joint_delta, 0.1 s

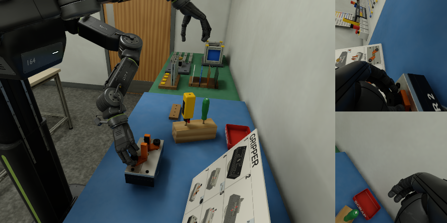R joints 106 -10 -90 49 77 -71 45, 623 143 441, 2 -1 -100, 96 29 1, 58, tips 12 4 105, 18 74 106, 3 75 106, -11 75 102, -23 77 91. L joints 71 3 -109 89 26 -48 32, 469 -145 108, 44 13 -89, -25 97 1, 20, tips 15 -25 104, 20 -57 105, 5 -58 105, -8 -34 53, -18 -33 48. Torso joints 875. Base. Camera 646 -591 570, -13 85 -51, 99 16 3

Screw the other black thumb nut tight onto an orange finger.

R500501500501500500501501t500500500i500500500m500500500r500500500l500499500 L553522447493585671368485t499496499i500503500m500503499r500500500l500501500 B500500500
